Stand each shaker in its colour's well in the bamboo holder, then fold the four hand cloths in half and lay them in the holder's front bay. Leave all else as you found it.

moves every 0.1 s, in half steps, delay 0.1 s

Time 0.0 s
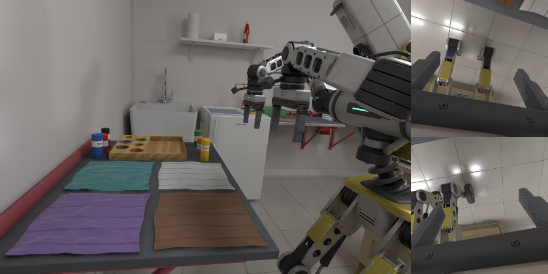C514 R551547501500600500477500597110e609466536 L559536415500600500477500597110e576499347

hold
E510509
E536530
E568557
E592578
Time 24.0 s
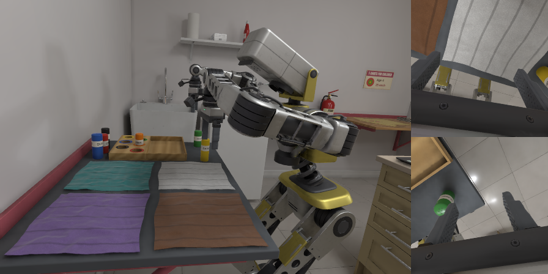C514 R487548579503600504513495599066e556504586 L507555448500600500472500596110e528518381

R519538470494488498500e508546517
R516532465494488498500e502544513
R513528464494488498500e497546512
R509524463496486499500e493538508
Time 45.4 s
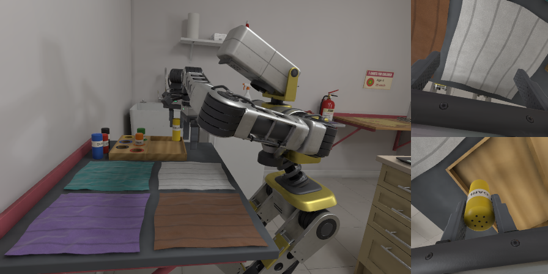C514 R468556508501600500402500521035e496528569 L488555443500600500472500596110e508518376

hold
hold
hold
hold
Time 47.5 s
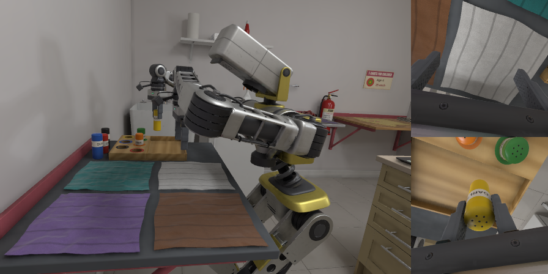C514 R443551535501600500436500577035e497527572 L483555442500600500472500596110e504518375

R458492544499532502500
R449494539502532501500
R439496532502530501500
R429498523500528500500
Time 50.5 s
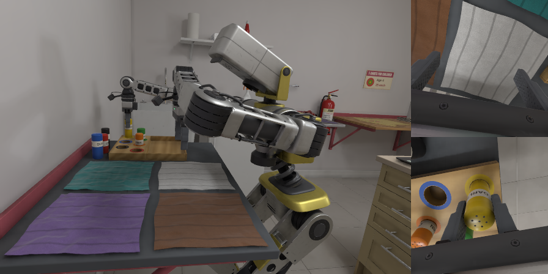C514 R405568547500600500478500598035e475527550 L483555442500600500472500596110e504518375

R500516500
R500516500
R500512500
R500508500
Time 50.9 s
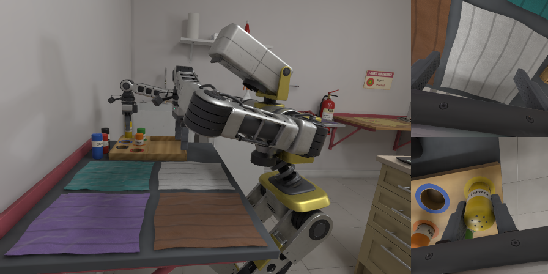C514 R405572547500600500478500598035e476529550 L483555442500600500472500596110e504518375

R500506500
hold
hold
hold
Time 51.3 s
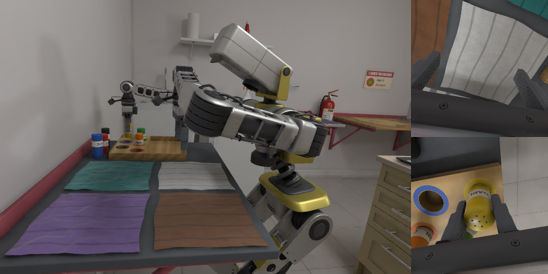C514 R405573547500600500478500598035e476529551 L483555442500600500472500596110e504518375

hold
hold
R500500500500500500517
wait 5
R500494500
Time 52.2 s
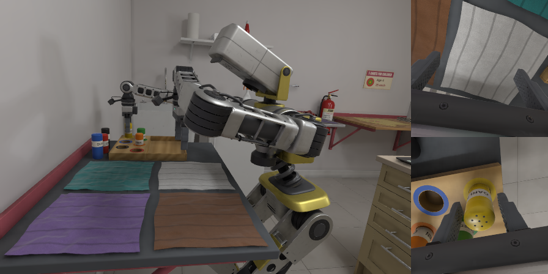C514 R405573547500600500478500598052e476529551 L483555442500600500472500596110e504518375

R500484500
R500466500
R500450500
R500446500
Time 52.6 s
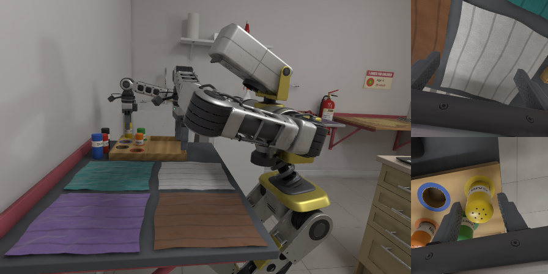C514 R405566547500600500478500598052e475527549 L483555442500600500472500596110e504518375

R500456500
R500474500
R500490500
hold
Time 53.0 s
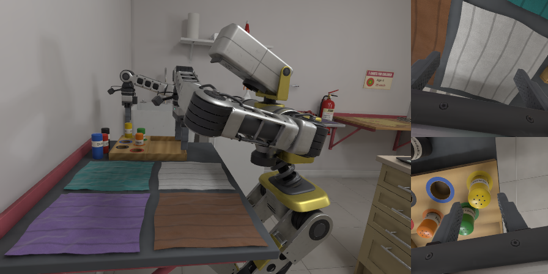C514 R405560547500600500478500598052e474523547 L483555442500600500472500596110e504518375

hold
R495498490499500504500
R489494480498500508500
R480492467499500512500e500494500
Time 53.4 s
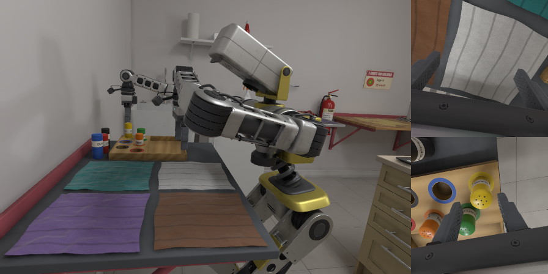C514 R404560546498600499478500598052e474524547 L483555442500600500472500596110e504518375

R471492456497500516497e502494499
R462494443496500520500
R458498436493500523500
R456504435493500523500
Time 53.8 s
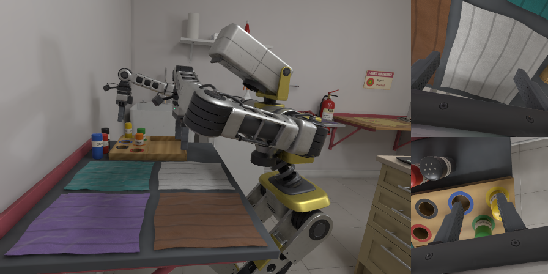C514 R397558536486599497478500598049e474523547 L483555442500600500472500596110e504518375

R458504438494500521497
R462504443497500518500
R468504451497500516500
R477504466497500512500
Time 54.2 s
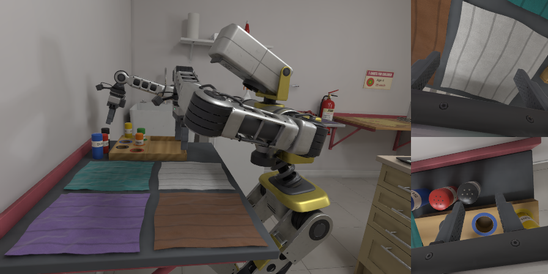C514 R388559522470595494478500598046e472525543 L483555442500600500472500596110e504518375

R485502479498500508500
R493502490
R497502497499500502500
hold
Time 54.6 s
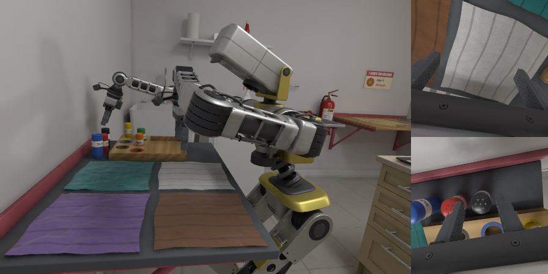C514 R386559519467594493478500598046e471526542 L483555442500600500472500596110e504518375

hold
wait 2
R500504500501500498500
R500510500502500494500
R500520500502500492500
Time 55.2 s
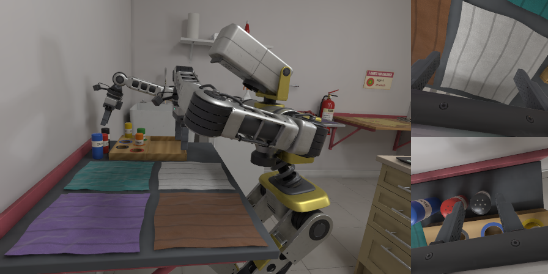C514 R386560519468594493478500598046e471526541 L483555442500600500472500596110e504518375

R500526500503500490500
R500532500503500490500
R500536500500500494500
R500534500501500496500
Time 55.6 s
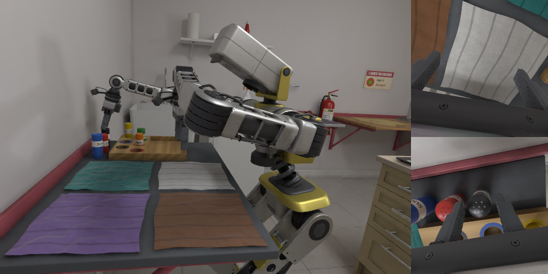C514 R386565519473596494478500598046e469527537 L483555442500600500472500596110e504518375

R499528502501500498500
R500520500
R500512500
R500504500
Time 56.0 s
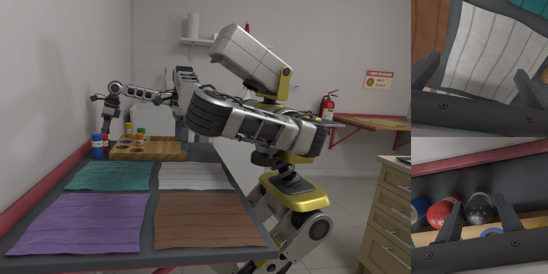C514 R386571519475597494478500598046e469530537 L483555442500600500472500596110e504518375

hold
hold
R500500500500500500495
hold
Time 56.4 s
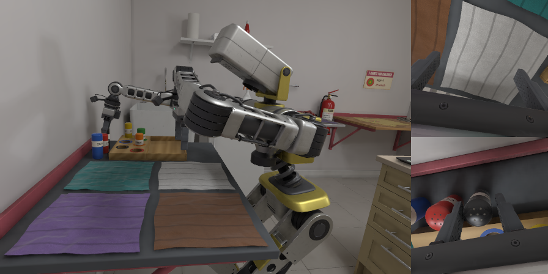C514 R386572519475597494478500598041e469530537 L483555442500600500472500596110e504518375

R500500500500500500495
hold
R500500500500500500495
hold
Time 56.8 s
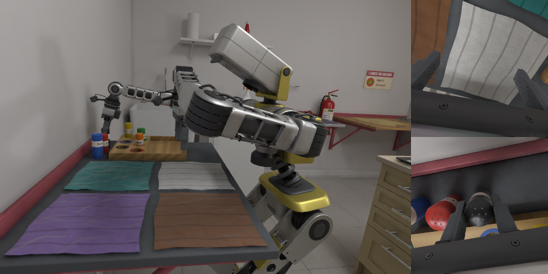C514 R386572519475597494478500598036e469530537 L483555442500600500472500596110e504518375

R500500500500500500495
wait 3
R500494500
R500486500
R500474500
R502464501
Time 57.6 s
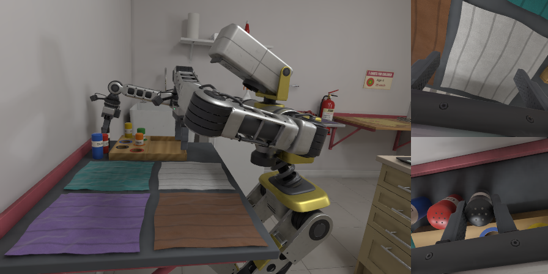C514 R386570519475597494478500598036e469530537 L483555442500600500472500596110e504518375

R506456500
R511454499e507474506
R525462501
R539472503
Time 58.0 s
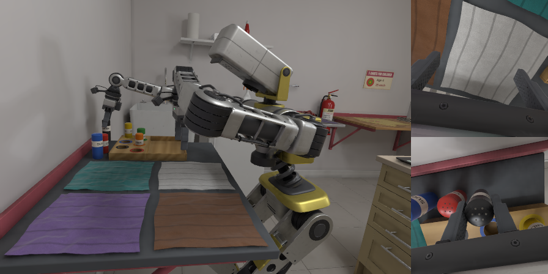C514 R389560519475597494478500598036e470524539 L483555441500600500472500596110e504518375

R551484502
R559494496
R559500484
R552502471
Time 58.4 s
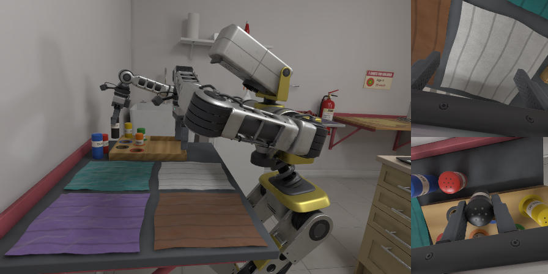C514 R399558519475597495478500598036e475525549 L483555442500600500472500596110e504518375

R543502458
R535504452
R528506452
R522510459e499498498
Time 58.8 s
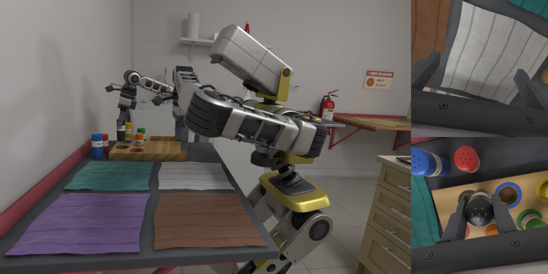C514 R408559510475597494478500598036e478527553 L483555442500600500472500596110e504518375

R515512471
R507512481
R505512491
R501508498
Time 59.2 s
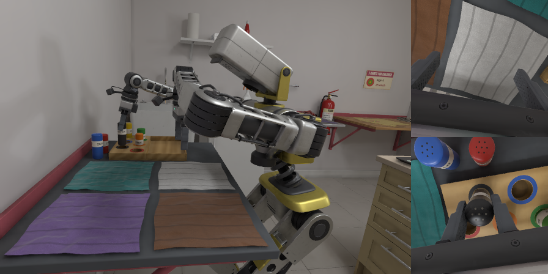C514 R410561504475597494478500598035e477527553 L483555442500600500472500596110e504518375

R499504502
hold
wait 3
R501500498
R501504498
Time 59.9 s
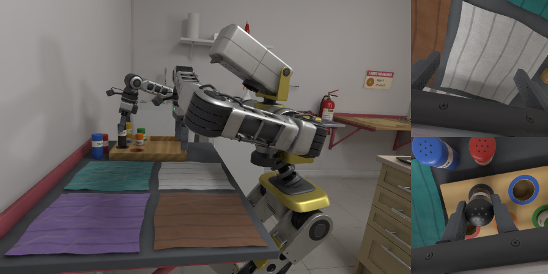C514 R411562504475597494478500598035e477528553 L483555442500600500472500596110e504518375

R501508498
R502510501
R502512501
R500516500
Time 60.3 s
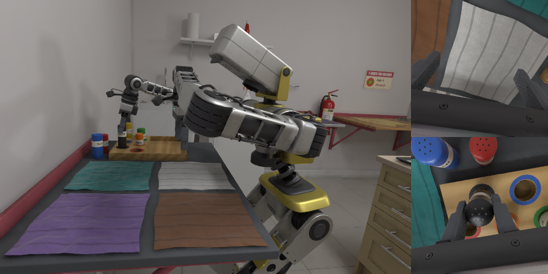C514 R411564504475597494478500598035e477528553 L483555442500600500472500596110e504518375

R500518500
R499518502
R499514502500500500504
R500514500
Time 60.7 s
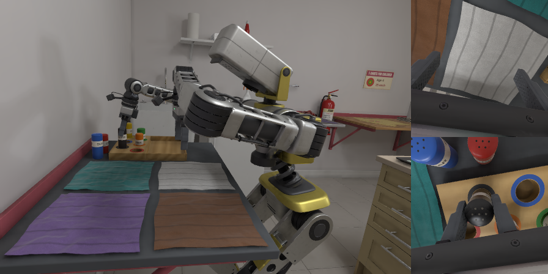C514 R411568504475597494478500598035e478530554 L483555442500600500472500596110e504518375

R500512500
R500508500
R500504500
hold
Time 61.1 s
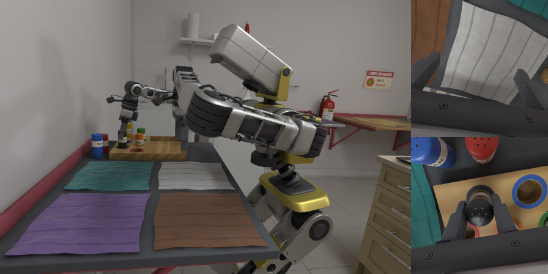C514 R411570504475597494478500598035e478531554 L483555442500600500472500596110e504518375

hold
R500500500
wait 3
R500500500500500500521
hold
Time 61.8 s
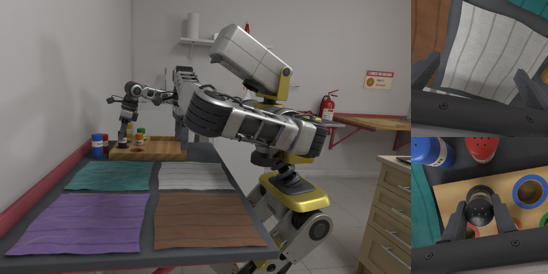C514 R411570504475597494478500598035e478531554 L483555442500600500472500596110e504518375

hold
hold
hold
hold
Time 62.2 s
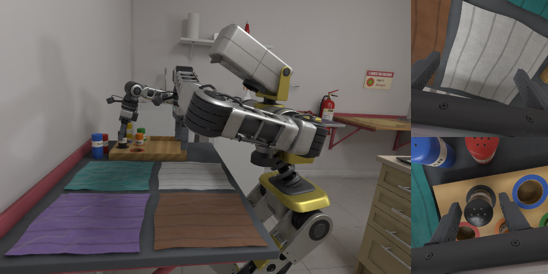C514 R411570504475597494478500598056e478531554 L483555442500600500472500596110e504518375

R500498500
R500490500
R501480498
R501462498
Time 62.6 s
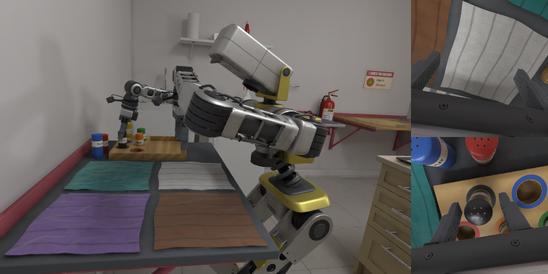C514 R411569504475597494478500598056e478530554 L483555442500600500472500596110e504518375

R502450501
R500452500
R500466500
R500482500
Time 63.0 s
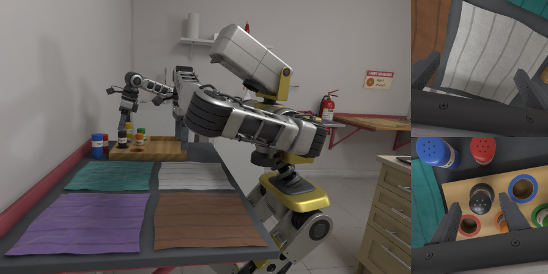C514 R411560504475597494478500598056e477527552 L483555442500600500472500596110e504518375

hold
hold
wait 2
R493500494
R487498488
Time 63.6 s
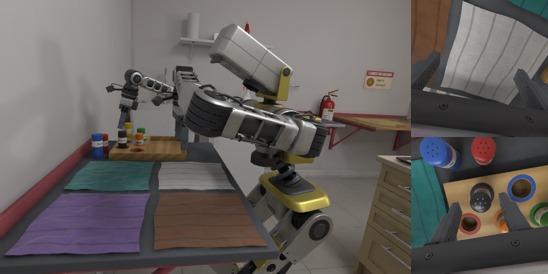C514 R411558504475597494478500598056e477527552 L483555442500600500472500596110e504518375

R476496476e484488470
R466494465499500502503
R456492456
R453494453
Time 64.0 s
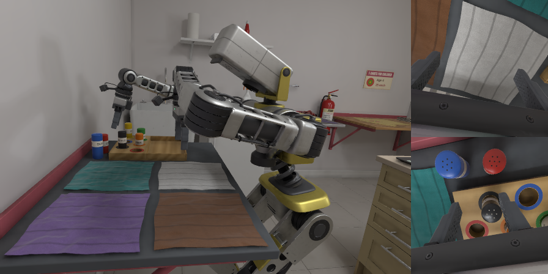C514 R403557497475597494478500598059e472524543 L483555442500600500472500596110e504518375

R455496454
R460502459
R467510470
R475520480
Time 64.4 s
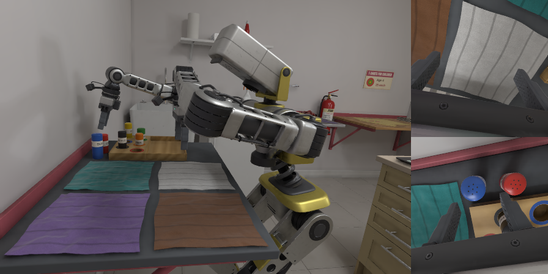C514 R395557488475597494478500598059e467523529 L483555442500600500472500596110e504518375

R483528487
R490534493
R495538496
R498538499
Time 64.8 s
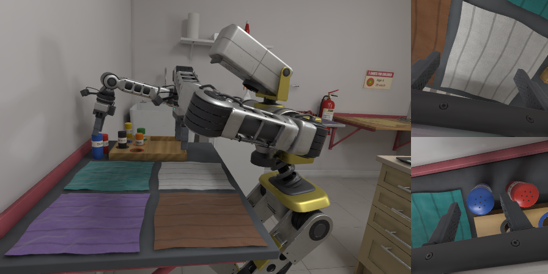C514 R392563486475597494478500598059e466525526 L483555442500600500472500596110e504518375

R500534500
R500530500
R500522500
R500514500
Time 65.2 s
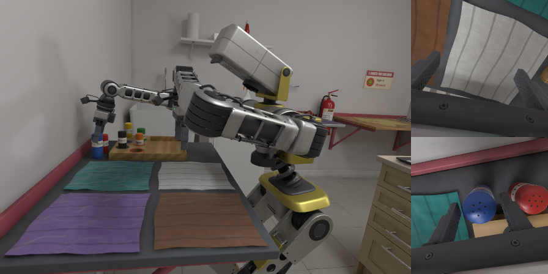C514 R392571486475597494478500598059e466530527 L483555442500600500472500596110e504518375

R500506500
hold
hold
R500500500500500500495
hold
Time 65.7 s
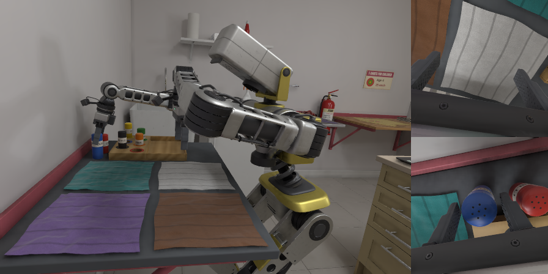C514 R392572486475597494478500598059e466530528 L483555442500600500472500596110e504518375

R500500500500500500495
R500500500500500500495
R500500500500500500495
R500500500500500500495
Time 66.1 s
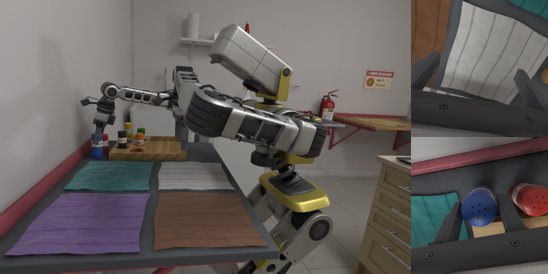C514 R392572486474597494478500598046e466530528 L483555442500600500472500596110e504518375

R500500500500500500495
hold
R500500500500500500495
hold
R500500500500500500495
R500500500500500500504
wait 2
R500492500e499488498
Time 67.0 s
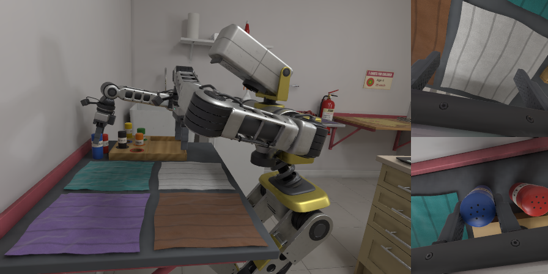C514 R392572486474596494478500598042e466530528 L483555442500600500472500596110e504518375

R500480500
R500462500500500500500
R502450501
R502438499
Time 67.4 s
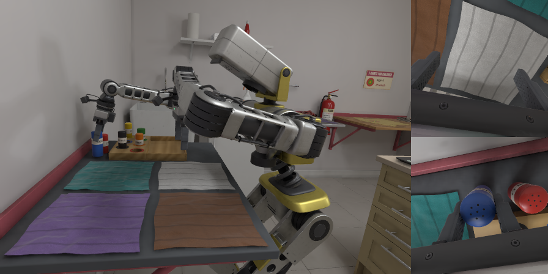C514 R392568486475597494478500598042e466527527 L483555442500600500472500596110e504518375

R502432501
R501432504
R501436511
R499448527
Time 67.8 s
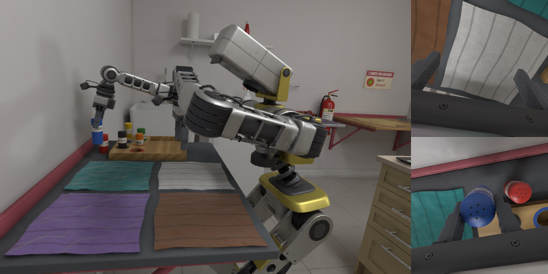C514 R392554486475597494478500598042e467521524 L483555442500600500472500596110e504518375

R498464543
R497480562
R495490576
R498496580e512496545
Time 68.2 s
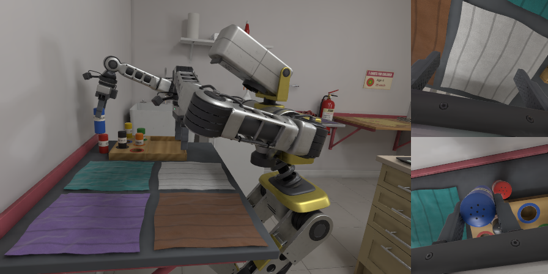C514 R392545497475597494478500598042e468518528 L483555442500600500472500596110e504518375

R499500581
R510504574
R519506564
R532508553
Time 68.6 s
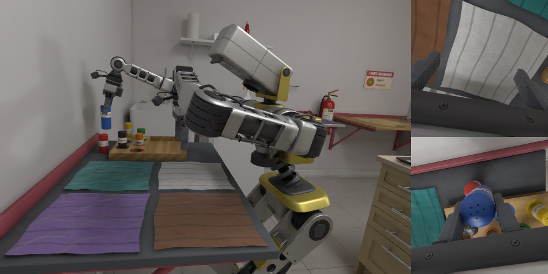C514 R393546514475597494478500598042e472519540 L483555442500600500472500596110e504518375

R544510544
R550514535
R548518528
R538524521
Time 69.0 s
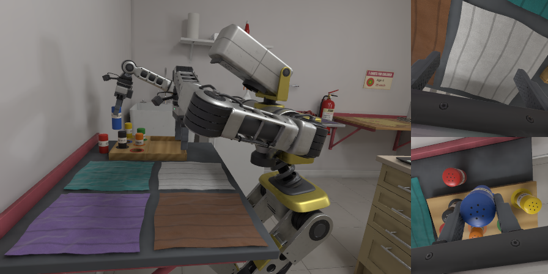C514 R401548522474596494478500598042e477522551 L483555442500600500472500596110e504518375

R525530515
R512534508
R506538502e509508513
R500536500
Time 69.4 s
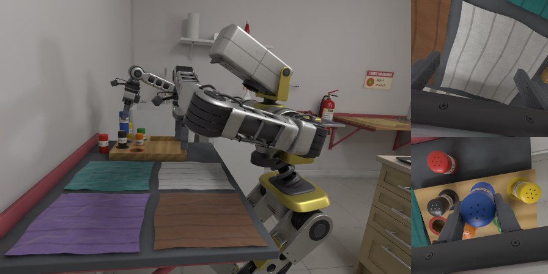C514 R407554526475597494478500598042e482526558 L483555442500600500472500596110e504518375

R500530500
R500522500
R500514500
R500506500
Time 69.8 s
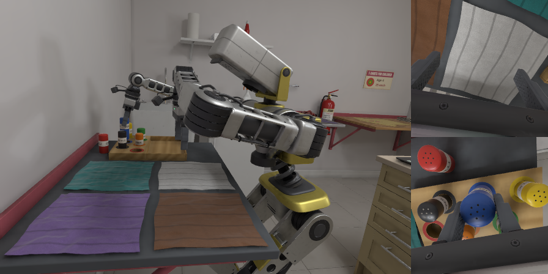C514 R407561526475597494478500598042e483528560 L483555442500600500472500596110e504518375

hold
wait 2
R502500501
R504500499
R506500500
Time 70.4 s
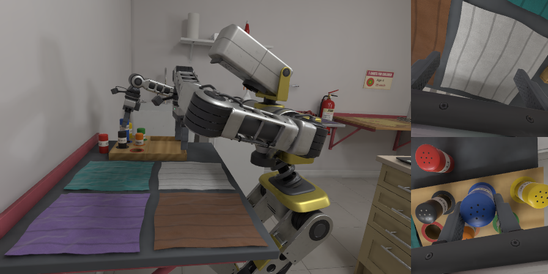C514 R407562526475597494478500598042e483528560 L483555442500600500472500596110e504518375

R504500499
R504502499
R504506499
R502508501
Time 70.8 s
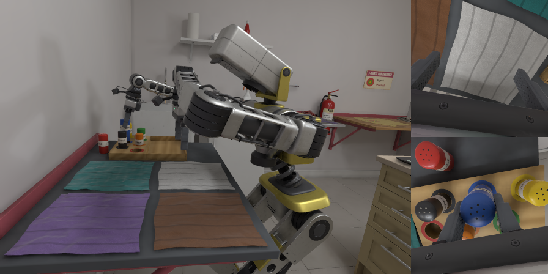C514 R408562525475597494478500598042e484528561 L483555442500600500472500596110e504518375

R500510500
R500512500
R500514500
R500514500
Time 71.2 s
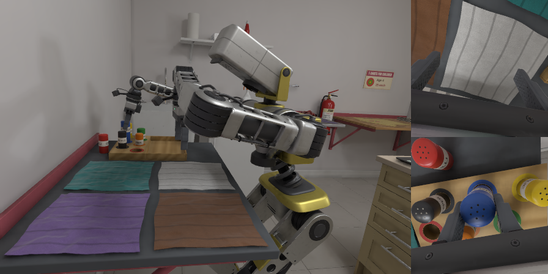C514 R408565525475597494478500598042e484529561 L483555442500600500472500596110e504518375

R500516500
R500516500
R500514500
R500510500
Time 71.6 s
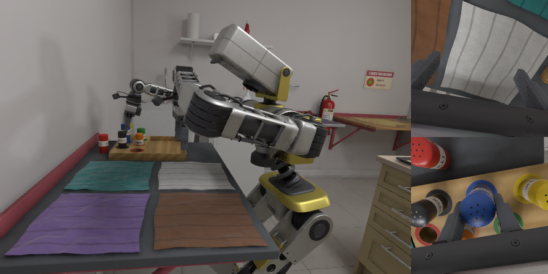C514 R408568525475597494478500598042e484530562 L483555442500600500472500596110e504518375

R500508500
hold
R500502500
hold
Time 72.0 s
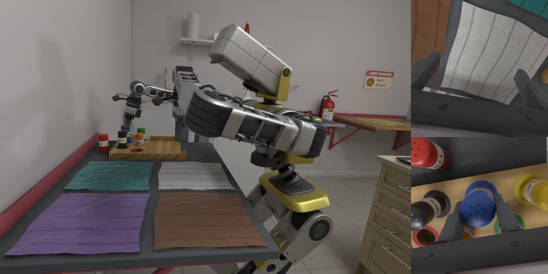C514 R408570525475597494478500598042e485531562 L483555442500600500472500596110e504518375

hold
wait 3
R500500500500500500518
hold
hold
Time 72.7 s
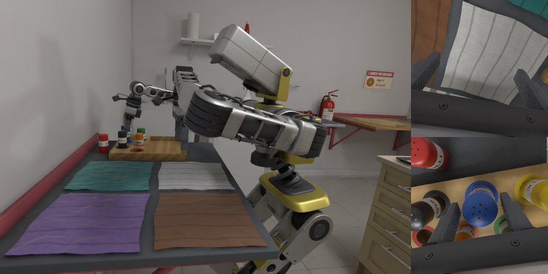C514 R408570526475597494478500598060e485531562 L483555442500600500472500596110e504518375

hold
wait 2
R500494500
R500482500
R500466500
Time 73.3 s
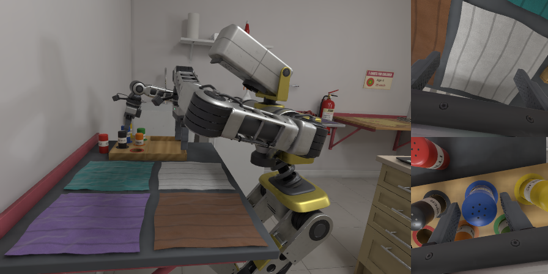C514 R408569526475597494478500598060e484531562 L483555442500600500472500596110e504518375

R500450500
R500448500
R500458500
R500474500
